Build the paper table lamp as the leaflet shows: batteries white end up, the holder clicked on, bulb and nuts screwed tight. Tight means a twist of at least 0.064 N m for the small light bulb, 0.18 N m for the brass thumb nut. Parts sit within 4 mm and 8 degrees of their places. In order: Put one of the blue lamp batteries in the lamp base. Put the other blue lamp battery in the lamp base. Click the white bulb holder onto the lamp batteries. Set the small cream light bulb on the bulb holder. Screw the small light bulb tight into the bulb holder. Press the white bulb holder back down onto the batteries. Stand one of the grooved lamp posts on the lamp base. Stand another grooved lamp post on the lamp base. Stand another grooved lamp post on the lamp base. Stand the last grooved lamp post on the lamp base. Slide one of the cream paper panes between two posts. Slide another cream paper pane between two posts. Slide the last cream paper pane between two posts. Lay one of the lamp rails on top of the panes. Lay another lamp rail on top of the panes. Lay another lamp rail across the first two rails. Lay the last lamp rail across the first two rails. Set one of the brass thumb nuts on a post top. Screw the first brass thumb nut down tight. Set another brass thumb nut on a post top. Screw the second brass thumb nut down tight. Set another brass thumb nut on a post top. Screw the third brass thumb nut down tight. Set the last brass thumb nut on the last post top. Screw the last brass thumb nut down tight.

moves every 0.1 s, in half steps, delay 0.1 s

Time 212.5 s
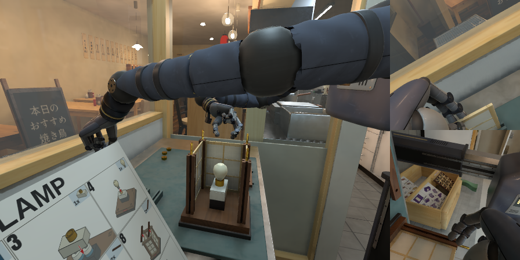C514 R523545418484549414598497480036t515521624i524572625m506573625r490540566l479539559e576521492 L435552385505598520597500476000t515460625i525446626m506446625r490460563l479461557e522494324

L501460497r500500497l500500498e494474487
L502458499e497478488
L500474500m500508496r500499497l500499498
hold
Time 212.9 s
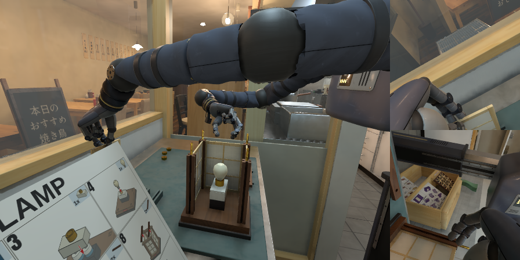C514 R523545418484549414598497480036t515521624i524572625m506573625r490540566l479539559e576521493 L435544385505598520597500476000t514459625i524446626m506445625r490460559l479460554e521489322

L500500500
Lr499499499l500499499
L504496498500502500500
L517476495502510499500
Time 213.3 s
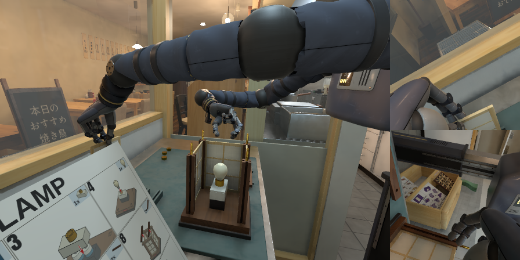C514 R523545418484549414598497480036t515521624i524572625m506573625r490540566l479539559e576521493 L434543385505598520597500476000t514459625i524446626m506445625r490459557l479459552e521488322

L532454488503520501500r500499499l500499499
L546434481501528502500
L556420479500534500500
L562414481502536499500e507464431
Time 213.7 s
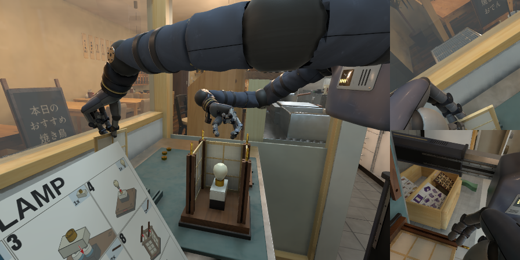C514 R523545418484549414598497480036t515521624i524572625m506573625r490540566l479539559e576521493 L441534383507598520593501463000t514459625i524446626m506445625r490458556l478458551e520485310

L560414482502536499500e510464439
L560414482502536499500e510472449
L560414482502538499500e512472458
L561418479502538499500
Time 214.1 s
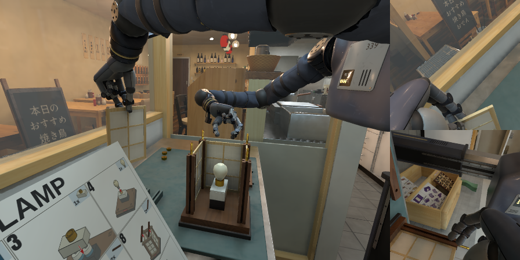C514 R523545418484549414598497480036t515521624i524572625m506573625r490540566l479539559e576521492 L454516379511598518580502440000t514459625i524446626m506445625r490458556l478458551e522478297

L561426479501538497500
L560436482501536497500
L560448482499536498500
L562458481499538498500
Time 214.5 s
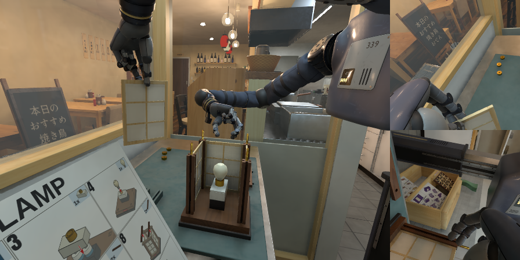C514 R523545418484549414598497480036t515521624i524572625m506573625r490540566l479539559e577521492 L468500374516598515560503420000t514459625i524446626m506445625r490458556l478458551e525473289

L561468479499538498500
L562478481499536498500e509496481
L564484480499536498500e509498481
L564490480498538496500e508502483
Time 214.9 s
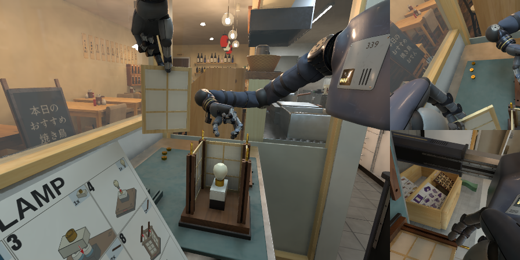C514 R523545418484549415598497480036t515521624i524572625m506573625r490540566l479539559e576521492 L481492369519598509536502407000t514459625i524446626m506445625r490458556l478458551e527472285

L564494480497538497500
L562498481497536499500
L562500481499536498500
L563500479498536496500
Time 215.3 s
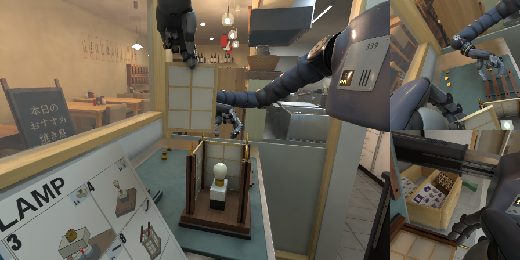C514 R523545418484549415598497480036t515521624i524572625m506573625r490540566l479539559e576521493 L495491365521598502509500400000t514459625i524446626m506445625r490458556l478458551e528473281

L562502481497536497500
L548516485497528499500
L533526490499520498500
L515520495
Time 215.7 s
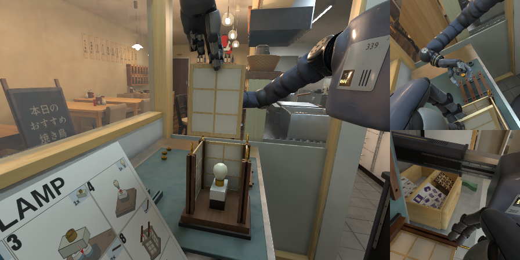C514 R523545418484549414598497480036t515521624i524572625m506573625r490540566l479539559e576521493 L508492360522598495484498401000t514459625i524446626m506445625r490458556l478458551e529476278

hold
L500500500
hold
L503502501
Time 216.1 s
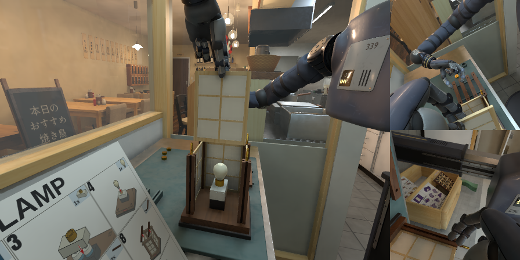C514 R523545418484549414598497480036t515521624i524572625m506573625r490540566l479539559e576521493 L510495360522597494480498402000t514459625i524446626m506445625r490458556l478458551e530477278

L503514501
L501528502502498499500e505510491
L501534502
L500532500
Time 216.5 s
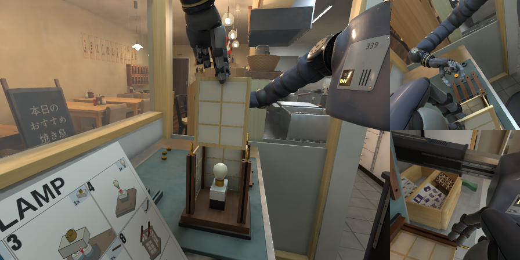C514 R523545418484549415598497480036t515521624i524572625m506573625r490540566l479539559e576521493 L510499360523597495480499402000t514459625i524446626m506445625r490458556l478458551e530479277

L500520500
hold
hold
hold
L500502500501500502500
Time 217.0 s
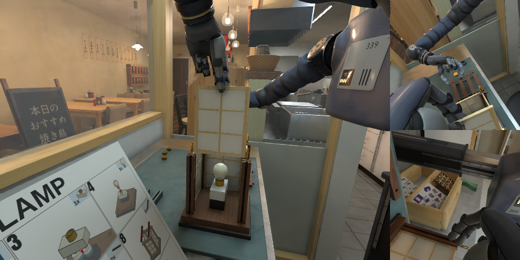C514 R523545418484549415598497480036t515521624i524572625m506573625r490540566l479539559e576521492 L510503360523597495480499402000t514459625i524446626m506445625r490458556l478458551e530481276

L500504500
L499506498t504480492r500499500
L499506498
L502506499
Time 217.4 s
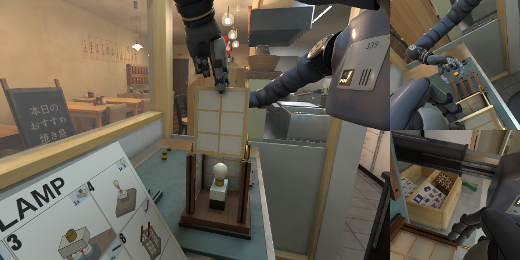C514 R523545418484549415598497480036t515521624i524572625m506573625r490540566l479539559e576521492 L510504360522597495480500402000t515459625i524446626m506445625r490458556l478458551e531481276

L503506501
L500508500
L500508500
L500508500
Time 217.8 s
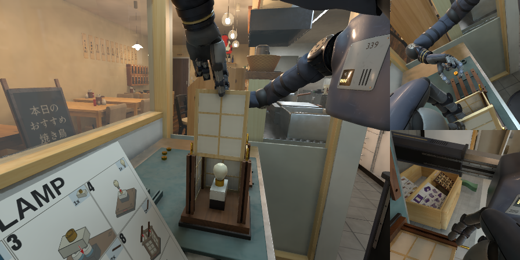C514 R523545418484549415598497480036t515521624i524572625m506573625r490540566l479539559e576521492 L510505360522597495480499402000t515459625i524446626m506445625r490457556l478458551e531482276

L500506500
hold
hold
hold
L500530500
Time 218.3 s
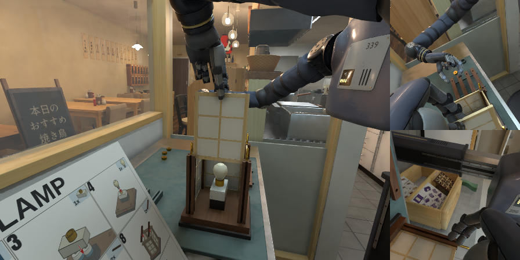C514 R523545418484549415598497480036t515521624i524572625m506573625r490540566l479539559e576521492 L510506360522597495480499402000t515459625i524446626m506445625r490457556l478458551e531483276

L500564500
L502584499e510534489
L502594499
L499598498
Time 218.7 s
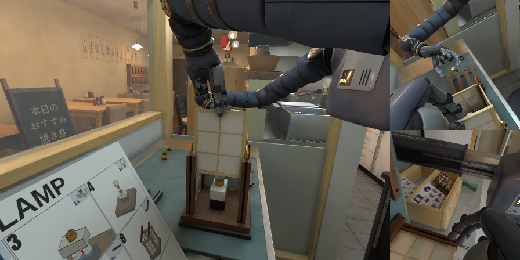C514 R523545418484549415598497480036t515521624i524572625m506573625r490540566l479539559e576521493 L510518360522597495480499402000t515459625i524446626m506445625r490457556l478458551e532488274

L500594500
L500578500
L500558500
L500538500
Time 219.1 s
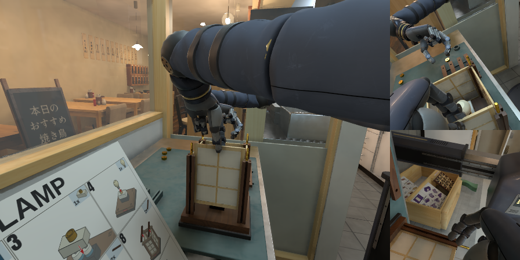C514 R523545418484549415598497480036t515521624i524572625m506573625r490540566l479539559e576521493 L510538360522597495480499402000t515459625i524446626m506445625r490457556l478458551e534498274

L502524499e502504499
L502512499
hold
hold
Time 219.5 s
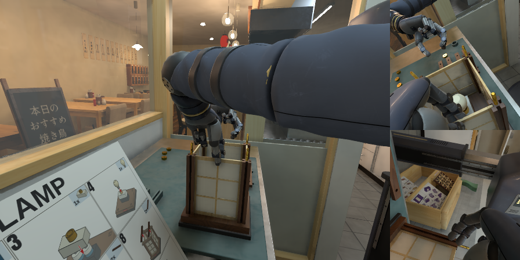C514 R523545418484549415598497480036t515521624i524572625m506573625r490540566l479539559e576521493 L510544360522597495480500402000t515459625i524446626m506445625r490457556l478458551e535500274

R512512503514500498500t500502500m500499500 L500500500t501490497i499506498m500504498
R526524508528500494500t500509499i499497500m500496500r500500499l500501499 Lt501500500i500501500m500501500
R531528510532502494500t500503500i500499500m500499500r501500500l500501500 Lt500502500i500498500m500499500
R531530510534502493500t501509498i499495499m500496499r500500498l500500499 L499496498t500502500i500497500m500497500
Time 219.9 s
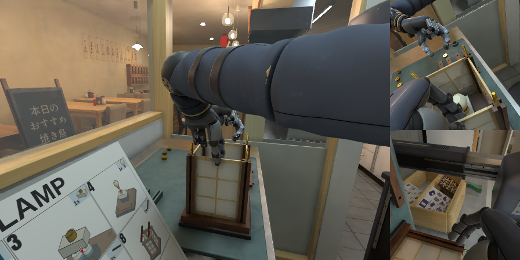C514 R526548419485558420598497479033t515524624i524572625m506572625r490540566l479539559e577520494 L510544360522597495480500402000t515460625i524446626m507445625r490457556l478458551e535500274

R531532510534500492500t500497500i500499500m501500500r500500501l500500501 L497474493499500503500t500503500i500495500m500496500
R531530510534500492500i500500501m500500501 L488454479500498504500t500508500i499492500m500492500r500501502l500501501
R530532509534500493500m500501501r500500501 L475458450501494508500t500509499i500492499m500492500r500502504l501502505
R530532509534500493500 L462474420503492512500t500506499i500495499m500496500r500501503l500501503
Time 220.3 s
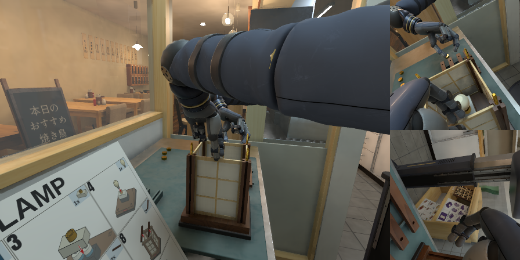C514 R532556422488577438597497478029t515526624i523570625m507570625r490540566l478539559e578517496 L509539358520598495481499402010t515465625i524440626m506440625r490458557l478458551e535497272

R531530506534500493500 L454484407504490514500r500501506l501502505
R531530506534500493500 L453492405502490514500e539482450
R530532509534500493500 L454494407502490514500r500501505l501501504
R529534511534500493500 L454492411502490514500r500500502
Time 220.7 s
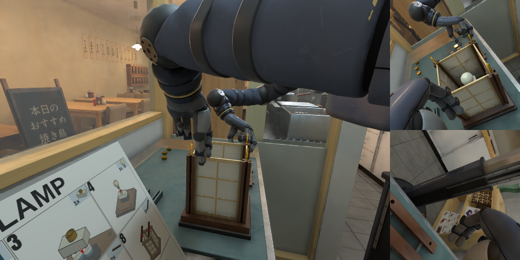C514 R539563424492591460597499477031t515524624i523570626m506570626r490540566l478539560e578517495 L499535339510599498488500401020t515471624i524435625m506436625r490459563l479461557e543494261

R530534509534500492500 L462492425501492513500r500500502
R530532509534502492500 L472494442500494511500l500500501
R527532507534502493500 L484498470
R525528506531500495500 L496500491
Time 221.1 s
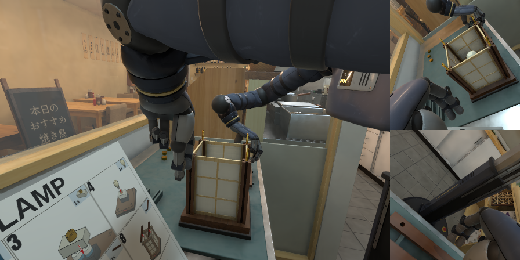C514 R546571428497599486597499476031t515524624i523570626m506570626r490540566l478539560e575519493 L490534322501600500495500400020t515471624i524435625m506436625r490460566l479461559e550493255

R516516506
R505506502504500498500
R502500499502500499500
hold
